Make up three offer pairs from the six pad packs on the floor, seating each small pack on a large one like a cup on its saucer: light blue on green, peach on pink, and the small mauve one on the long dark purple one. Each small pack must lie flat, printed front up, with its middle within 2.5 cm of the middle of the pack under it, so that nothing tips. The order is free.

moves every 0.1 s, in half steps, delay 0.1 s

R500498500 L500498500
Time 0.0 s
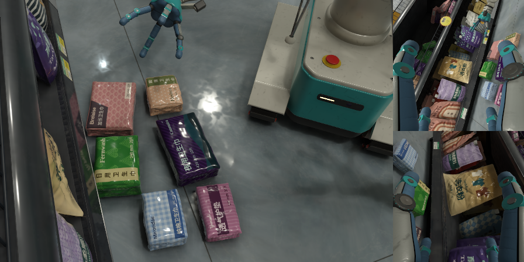C553 R484639419469516406411460523127t500427623i572500623m500572623r428500623e510570507 L606602351406507533534529589126t500573623i573500623m500427623r427500623e717563352

R501502503e506506501 L502504501e499500495
R501512503e517518503 L501512503e497502486
R499518502e520524502 L500516500e495502481
R499510497e517520503 L500508500e495498481
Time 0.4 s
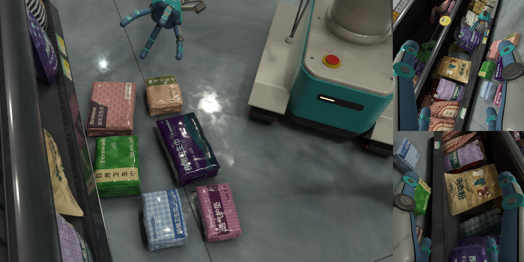C553 R485642419469516406411460523127t500427623i572500623m500572623r428500623e512571507 L606604351406507533534529590126t500573623i573500623m500427623r427500623e717563351

Re511510502 Le498494487
L500496500
hold
hold
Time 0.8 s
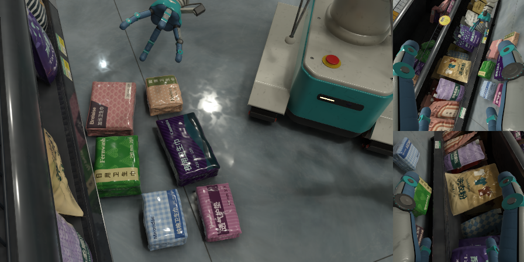C553 R484642419469515406411460523127t500427623i572500623m500572623r428500623e514574508 L606605351406507533534529589126t500573623i573500623m500427623r427500623e716563348

hold
Rt500497499i503500499m500503499r497500499
Rt500488494i513500494m500513494r487500494
Rt500477485i524500485m500524485r476500485
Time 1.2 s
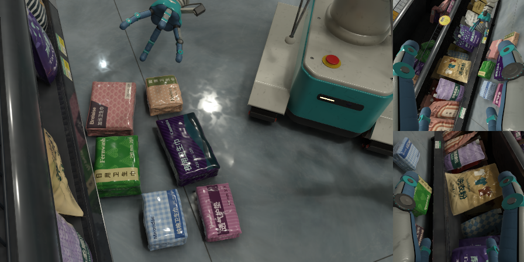C553 R484642419469516406411460523127t500426623i574500623m500574623r426500623e514574508 L606605351406507533534529589126t500573623i573500623m500427623r427500623e716563348

Rt500473479i527500479m500527479r473500479
Rt500479482i521500481m500521481r479500481
hold
hold
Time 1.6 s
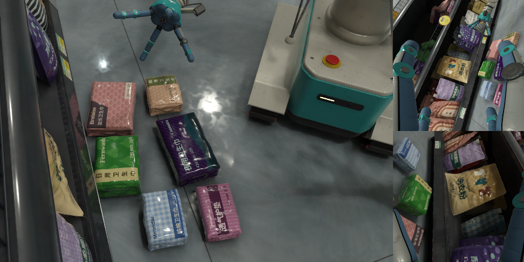C553 R484642419469516406411460523127t500398603i601500604m500601604r399500604e514574508 L606605351406507533534529589126t500573623i573500623m500427623r427500623e716563348

Rt500498497
Rt500499499i500500499m500500499r500500499
R509502489500500496500t500508507i491500509m500491509r509500509
R521512468502500492500t500511509i488500510m500488510r512500510
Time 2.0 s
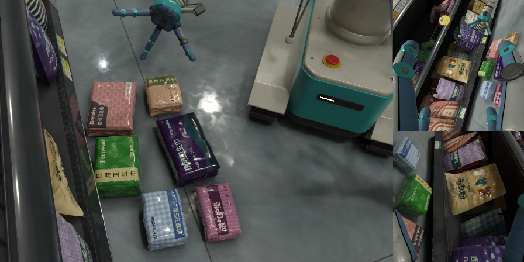C553 R484643418469516406411461523127t500396600i603500602m500603602r397500602e514574508 L606605351406507533534529589126t500573623i573500623m500427623r427500623e716563348

R534522446505502484500t500513510i492500506m500492506r508500506
R546528427508504475500t500511508i498500500m500498500r502500500
R549532418511504469500t500509507i502500497m500502497r498500497
R549534413511502467500i510500491m500510491r490500491
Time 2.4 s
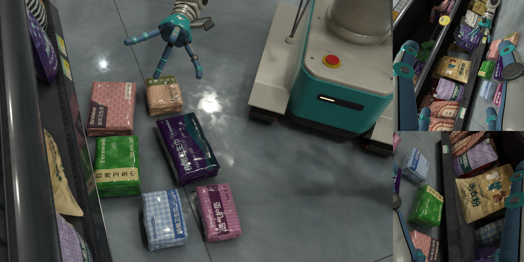C553 R492648405470524408407473523127t500411612i590500614m500590614r410500613e517580504 L606605351406507533534529589126t500573623i573500623m500427623r427500623e716563348

R547532417512502465500t500511508i514500486m500514486r486500486
R546530418513504463500t500504502i507500493m500507493r493500493
R543530421513504463500t500515506i489500508m500489508r511500508
R539530423513502463500t500503502i497500502m500497502r503500502
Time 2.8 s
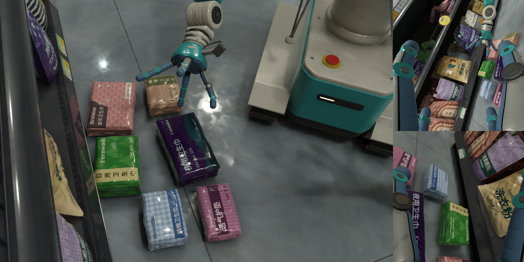C553 R501655389475537411403493524127t500419619i599500606m500599606r401500606e526591494 L606605351406507533534529589126t500573623i573500623m500427623r427500623e716563348

R538530425513502463500t500500501i498500501m500498501r502500501
R539532423513504463500t500497500i504500496m500504496r496500496
R539534423513504463500i503500496m500503496r497500496
R540536421512504465500i503500496m500503496r497500496
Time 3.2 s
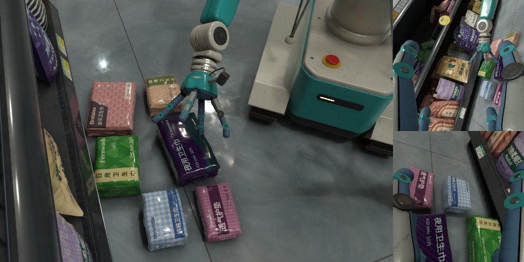C553 R511664370487552416406521527127t500422620i590500614m500590614r410500614e538601478 L606605351406507533534529589126t500573623i573500623m500427623r427500623e716563348

R541536420512504465500t500499499i507500494m500507494r493500494
R543540416512504465500t500513504i499500501m500499501r501500501
R540540417512504468500t500501500i511500490m500511490r489500490
R542540418511502469500t500498499i500500498m500500498r500500498
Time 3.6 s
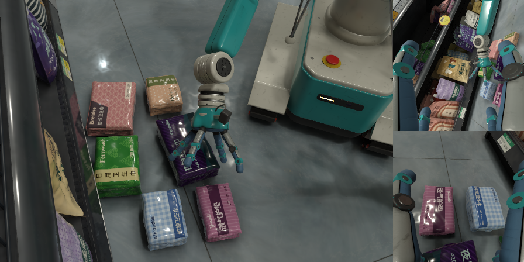C553 R520673352500560420415542532127t500428622i592500612m500592612r408500612e543606457 L606605351406508533534529589126t500573623i573500623m500427623r427500623e716563348

R539536428509502477500i498500500m500498500r502500500
R529528443507502484500t500497499i496500502m500496502r504500502
R519516465503502490500i501500498m500501498r499500498
Ri504500496m500504496r496500496
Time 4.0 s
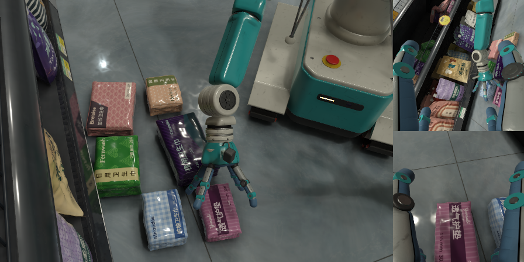C553 R528681337509564424424554536127t500423620i589500614m500589614r411500614e541605437 L606605351406507533534529589126t500573623i573500623m500427623r427500623e716563348

R500498500500500500500t500497498i504500495r496500495
Rt500500499i508500493m500510491r490500491
Rt500515505i497500502m500497502r503500502
Rt500530507i478500512m500478512r522500512
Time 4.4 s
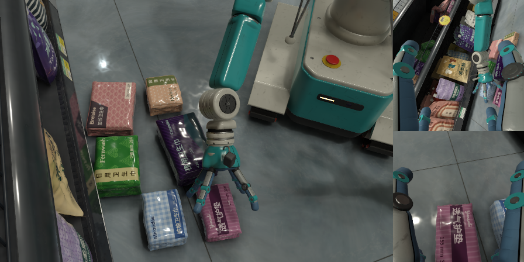C553 R528681337509564424424554537127t500422620i591500613m500592612r408500612e541605434 L606605351406507533534529589126t500573623i573500623m500427623r427500623e716563348

Rt500536506i465500516m500465517r535500517
R502494501t500528502i468500512m500468512r532500512
Rt500475494i506500496m500505496r495500496
Ri518500492m500517492r483500492
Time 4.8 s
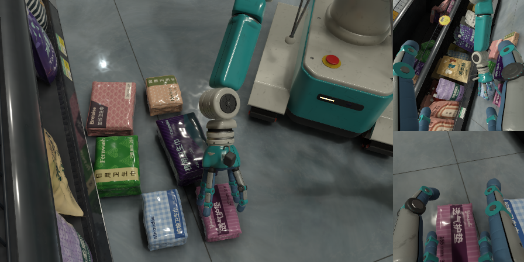C553 R528681337509564424424554536085t500458627i556500630m500557630r443500630e541605434 L606605351406507533534529589126t500573623i573500623m500427623r427500623e716563348

Ri521500491m500520491r480500491
Ri512500493m500512493r488500493
hold
Rt500501500i499500498m500499498r501500498
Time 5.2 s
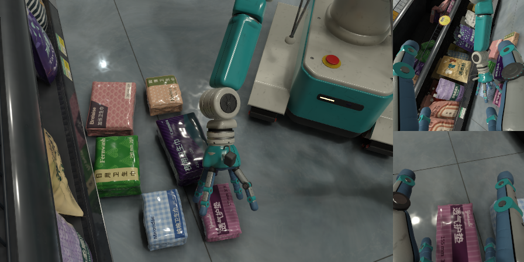C553 R528681337509564424424554537127t500423621i574500624m500574624r426500624e541605434 L606605351406507533534529589126t500573623i573500623m500427623r427500623e716563348

R500506500t500500501i503500498m500502498r497500498
R500522500500498500500m500502499r498500499
R500536500i503500499
R500542500500498500500
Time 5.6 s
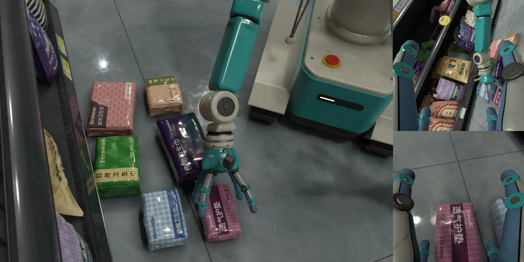C553 R528683337510564424424554536127t500423621i576500622m500575622r424500622e539604433 L606605351406507533534529589126t500573623i573500623m500427623r427500623e716563348

R497538501t500501500
R497526501
R504512500
hold
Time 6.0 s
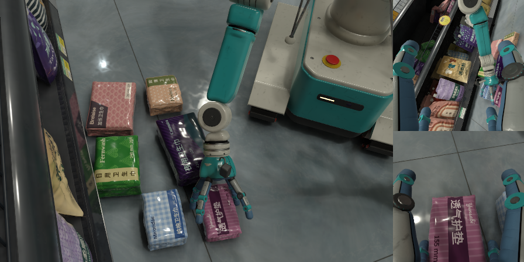C553 R528692337511564424424554536127t500424622i577500621m500576621r424500621e536601421 L606605351406507533534529589126t500573623i573500623m500427623r427500623e716563348

R501498498
hold
hold
Rt500501501i498500501m500499501r501500501
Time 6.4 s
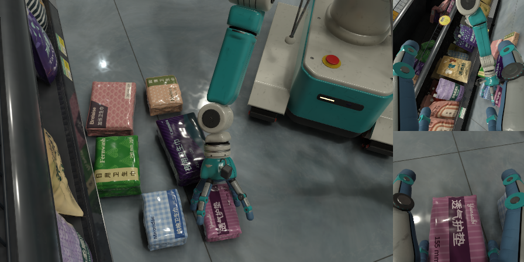C553 R528693337511564424424554535127t500424621i577500621m500576621r424500621e536600419 L606605351406507533534529589126t500573623i573500623m500427623r427500623e716563348

Rt500510502i489500502m500491502r510500502
Rt500513502i487500502m500487502r513500502
Ri489500501
Ri488500500m500488500r512500500
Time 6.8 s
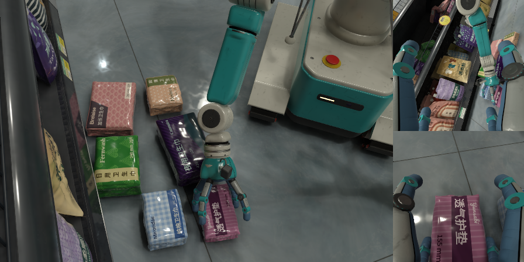C553 R528693337511565424424554535119t500434624i566500623m500567623r433500623e536600419 L606605351406507533534529589126t500573623i573500623m500427623r427500623e716563348

Rt500506500i489500500m500488500r512500500
Rt500506500i496500500
Rt500507499i495500500m500495500r505500500
Rt500505500i499500500m500499501r501500501
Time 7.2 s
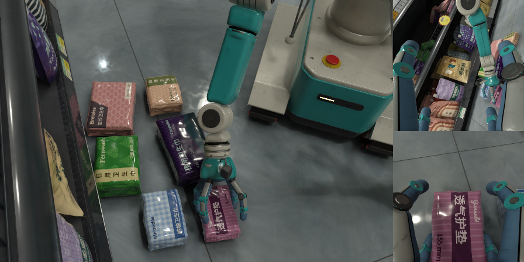C553 R528693337511565424424554535103t500442624i556500623m500558623r442500623e536600419 L606605351406507533534529589126t500573623i573500623m500427623r427500623e716563348

Rt500505501i483500500m500483501r517500501
Rt500499500i498500500m500495500r506500500
Rt500501500r504500500
Rt500511499i485500498m500484499r516500499
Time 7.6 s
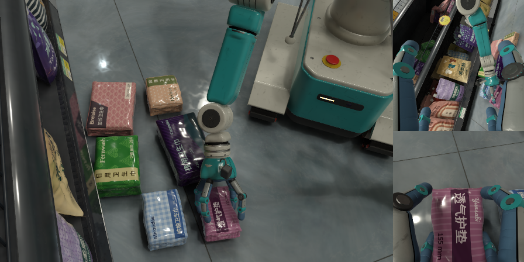C553 R528693337511565424424554535096t500445624i548500624m500554623r446500623e536600419 L606605351406507533534529589126t500573623i573500623m500427623r427500623e716563348

Rt500523498i467500493m500465496r534500496
Rt500502500i495500500m500493501r507500501
Rt500491500i517500501m500508500r493500500
Rm500514499r487500499
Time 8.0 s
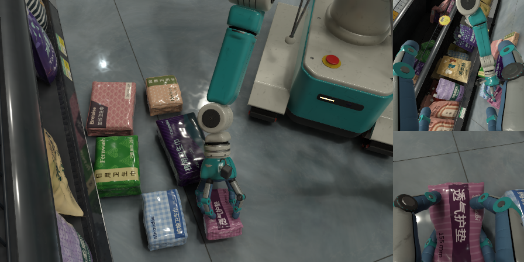C553 R528693337511565424424554535075t500457623i533500622m500546624r454500624e536600419 L606605351406507533534529589126t500573623i573500623m500427623r427500623e716563348

R497488501m500508499r493500499
R497472501
R500458504500498500500
R502446508m500498500r502500500
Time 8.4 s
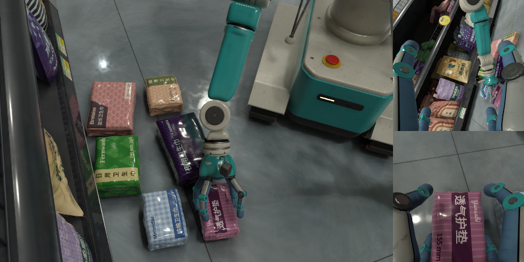C553 R528690337510565424424554536098t500447623i552500623m500558623r442500623e536602424 L606605351406507533534529589126t500573623i573500623m500427623r427500623e716563348

R498442511m500496500r503500500
R494442518499498497500m500495500r504500500
R484438535498496499500m500495500r505500500
R481448540500496500500m500495501
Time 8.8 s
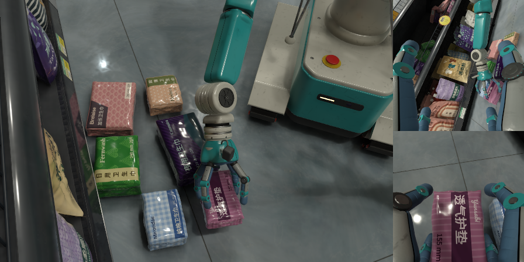C553 R527678340513564425423554534097t500447623i553500623m500557622r443500623e536605439 L606605351406507533534529589126t500573623i573500623m500427623r427500623e716563348

R488470521m500495501r505500501
Rm500495501r505500501
Rm500495501r506500501
Rm500495501
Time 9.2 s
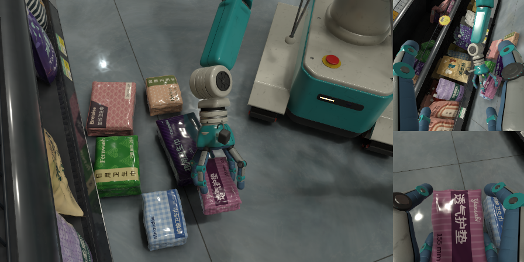C553 R525673344513565425423554533095t500447623i553500623m500555623r445500623e536606447 L606605351406507533534529589126t500573623i573500623m500427623r427500623e716563348

Rm500495500
Rm500495500r505500500
R501498498m500495500
hold
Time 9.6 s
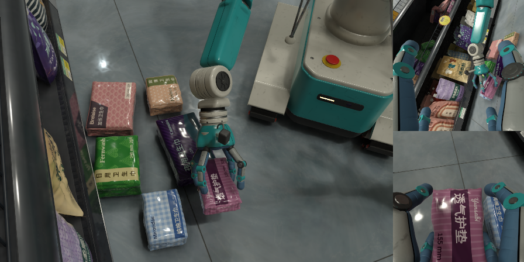C553 R525673344513565425423554533093t500447623i553500623m500553623r447500623e536606447 L606605351406507533534529589126t500573623i573500623m500427623r427500623e716563348

hold
R502496501
hold
hold
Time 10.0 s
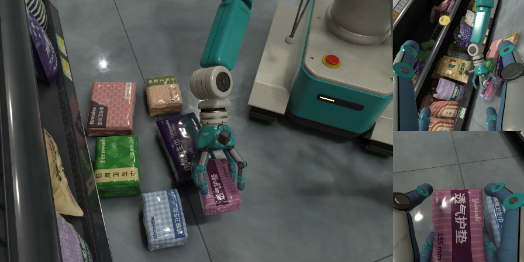C553 R525673344513565425423554533093t500447623i553500623m500553623r447500623e536606447 L606605351406507533534529589126t500573623i573500623m500427623r427500623e716563348

R489494526500498500500
R474492555
R465492575499496502500
R461490584499494502500
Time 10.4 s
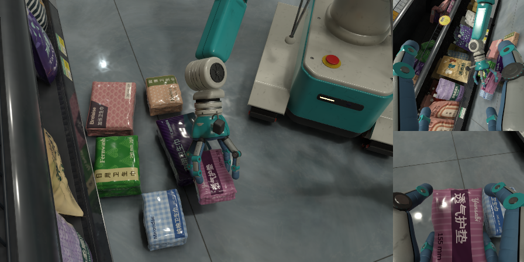C553 R522672352514565425422554532093t500447623i553500623m500553623r447500623e535606452 L606605351406507533534529589126t500573623i573500623m500427623r427500623e716563348

R458490589500492500500
R459492588498492499500
R463500582498494499500
R466506573500496500500
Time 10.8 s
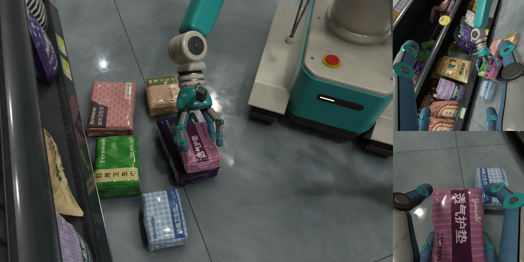C553 R513671371518564426421554528093t500447623i553500623m500553623r447500623e528603468 L606605351406507533534529589126t500573623i573500623m500427623r427500623e716563348

R472516558500496500500
R480524542
R489524522
R498520508
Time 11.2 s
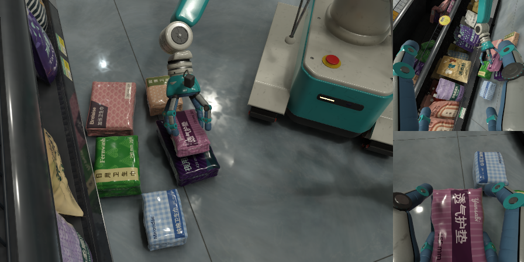C553 R508676382520564426420554526093t500447623i553500623m500553623r447500623e526600475 L606605351406507533534529589126t500573623i573500623m500427623r427500623e716563348

R502512501r503500501
hold
hold
Rr504500500
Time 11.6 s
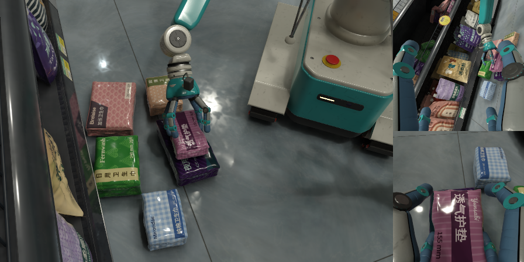C553 R508678383520564426420554526093t500447623i553500623m500553623r446500624e526601473 L606605351406507533534529589126t500573623i573500623m500427623r427500623e716563348

hold
Rt500495500i505500500m500501500r499500500
Rt500487500i513500500m500511501r489500501
Rt500481500i521500499m500522499r477500499
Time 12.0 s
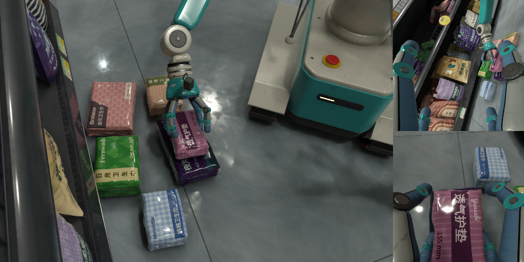C553 R508678383520564426420554526097t500445624i555500623m500555623r445500623e526601473 L606605351406507533534529589126t500573623i573500623m500427623r427500623e716563348

Rt500484499i518500498m500523497r476500496
Rt500490498m500518495r482500494
Rt500495498i503500499m500505498r496500498
Rm500497501r503500501
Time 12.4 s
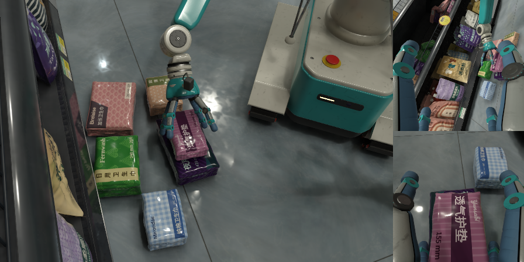C553 R508678383520564426420554526127t500426623i575500622m500580620r420500620e526601473 L606605351406507533534529589126t500573623i573500623m500427623r427500623e716563348

Rr505500502
hold
Rt500501500
Rm500499500
hold
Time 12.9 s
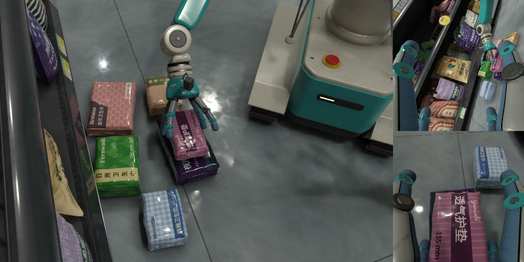C553 R508678383520564426420554526127t500425622i575500622m500576622r424500622e526601473 L606605351406507533534529589126t500573623i573500623m500427623r427500623e716563348

hold
R498474499t500497498i503500498m500503498r497500498
R499450497
R496436479500506500500
R492438458500514500500t500499500
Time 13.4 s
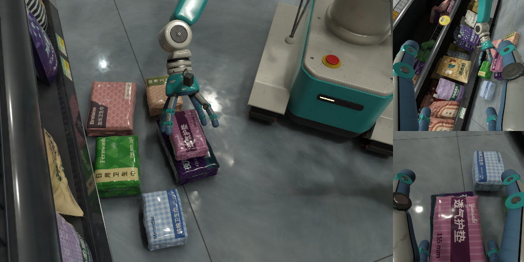C553 R508673382519564426420554526127t500423620i577500621m500577621r423500621e525599476 L606605351406507533534529589126t500573623i573500623m500427623r427500623e716563348

R484454432500522500500
R480476413500530500500
R478488408500536500500
R478492412500538500500
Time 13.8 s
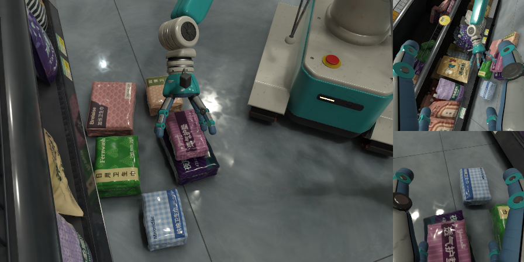C553 R504664369508565424425554538127t500422620i578500620m500578620r422500620e527602471 L606605351406507533534529589126t500573623i573500623m500427623r427500623e716563348

R477496417500538500500
R478498419500538500500
R477502417500538500500
R477508414502536501500
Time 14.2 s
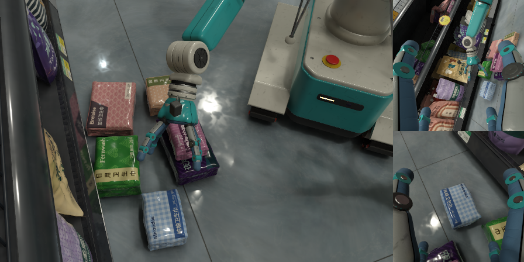C553 R498663350486565425439554558127t500422620i578500620m500578620r422500620e539606450 L606605351406507533534529589126t500573623i573500623m500427623r427500623e716563348

R480518413502534501500
R481530419502530501500
R490538443502520501500
R498540473
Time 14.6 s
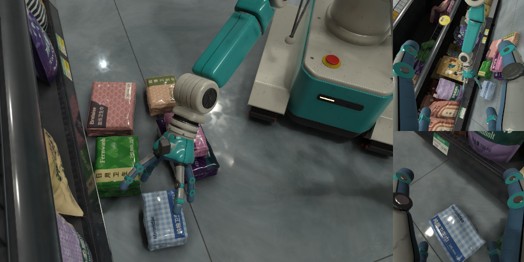C553 R494667333470565430454554570127t500422620i578500620m500578620r422500620e545602424 L606605351406507533534529589126t500573623i573500623m500427623r427500623e716563348

R497526493499502502500
hold
hold
hold
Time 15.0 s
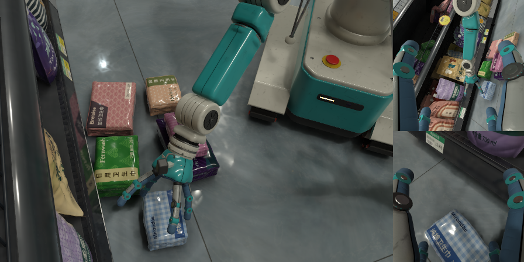C553 R492674327465564432458554573127t500422620i578500620m500578620r422500620e541599416 L606605351406507533534529589126t500573623i573500623m500427623r427500623e716563348

hold
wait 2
R501496503
hold
hold
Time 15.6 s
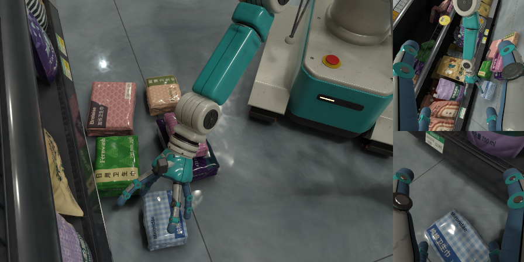C553 R493674328465565432458554573127t500422620i578500620m500578620r422500620e542600417 L606605351406507533534529589126t500573623i573500623m500427623r427500623e716563348

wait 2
Re507494488
Re516490481
Re517490480
hold
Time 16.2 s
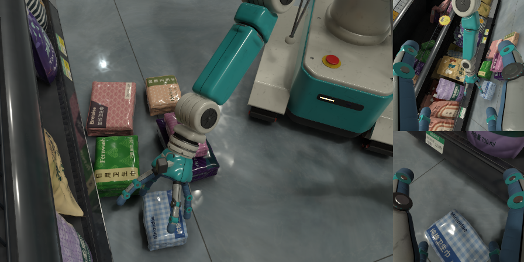C553 R492674328465564432458554573127t500422620i578500620m500578620r422500620e543599415 L606605351406507533534529589126t500573623i573500623m500427623r427500623e716563348

Re514492480
Re517488475
Re514488476
Re511488478
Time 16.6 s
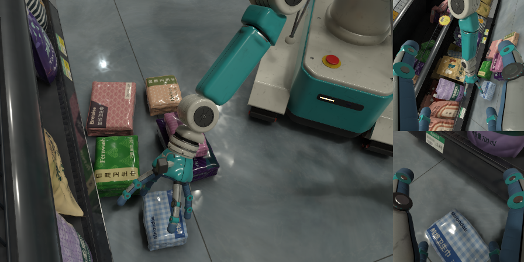C553 R493674328466565432458554573127t500422620i578500620m500578620r422500620e547597411 L606605351406507533534529589126t500573623i573500623m500427623r427500623e716563348

Re509486477
R500498500t500506503i497500502m500496502r505500503e505488480
R504506505500494500500t500514503i489500503m500488503r513500503e495500497
R508516510500484500500r513500503
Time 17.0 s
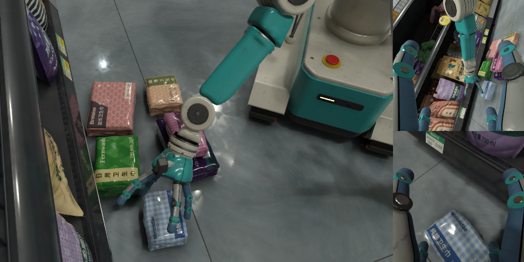C553 R493674328465565432458554573127t500423621i578500620m500578620r422500621e549594406 L606605351406507533534529589126t500573623i573500623m500427623r427500623e716563348

R507526509500478500500t500507501i491500502r511500501
R505532503500478500500t500501500i493500501m500494501
R503530502500486500500i494500501m500495501r503500500
R501526503i496500500m500496500
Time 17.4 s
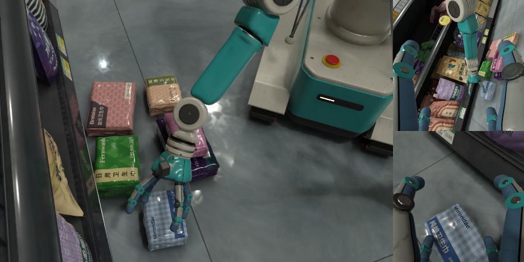C553 R494680329475565428448554566118t500435624i566500623m500566623r436500623e540596410 L606605351406507533534529589126t500573623i573500623m500427623r427500623e716563348

R501520505500502500500t500502500
R507510509501508498500t500503500
R517502510501512498500t500505501i493500501m500493501r508500501
R526498515500520500500t500499500i499500500m500501500r500500499
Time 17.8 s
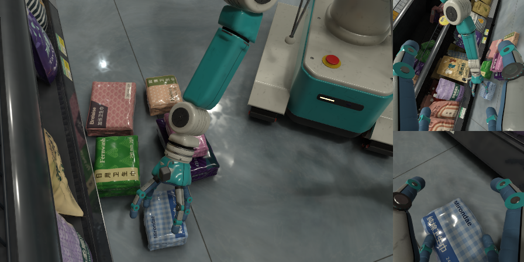C553 R495685330475565428448554567112t500436624i562500623m500561623r438500623e532595409 L606605351406507533534529589126t500573623i573500623m500427623r427500623e716563348

R527496516500526500500t500500499i501500500
R526496518500528500500t500500499
R525496520500526500500m500503499r496500499e534514529
R523496516500522500500r499500500e518514532
